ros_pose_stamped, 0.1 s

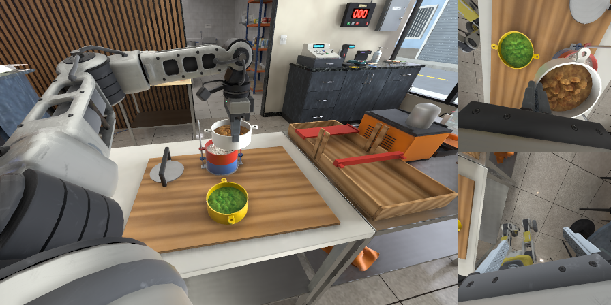R 313 -254 386, 0 0 -100, 0 -100 0, 110. L 430 358 220, 0 -1 -100, 59 81 0, 3. Base. Head 44 35. Camera 103 62 473, 59 57 -57, 70 -71 0
right_pose: {position: {x: 0.3131, y: -0.2545, z: 0.3859}, orientation: {x: -1.000, y: 0.000, z: 0.000, w: 0.000}}
right_gripper: {position: 0.1100}
left_pose: {position: {x: 0.4300, y: 0.3576, z: 0.2201}, orientation: {x: 0.311, y: 0.950, z: -0.002, w: 0.002}}
left_gripper: {position: 0.0033}
base: {forward: 0.0000, left: 0.0000, turn_left: 0.000}
head: {pan: 0.775, tilt: 0.610}

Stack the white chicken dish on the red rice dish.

right_pose: {position: {x: 0.3132, y: -0.2547, z: 0.3858}, orientation: {x: -1.000, y: 0.000, z: 0.000, w: 0.000}}
left_pose: {position: {x: 0.4361, y: 0.3973, z: 0.2344}, orientation: {x: 0.311, y: 0.950, z: 0.004, w: 0.000}}
left_gripper: {position: 0.0000}
base: {forward: -0.0001, left: -0.0001, turn_left: 0.000}
head: {pan: 0.773, tilt: 0.610}
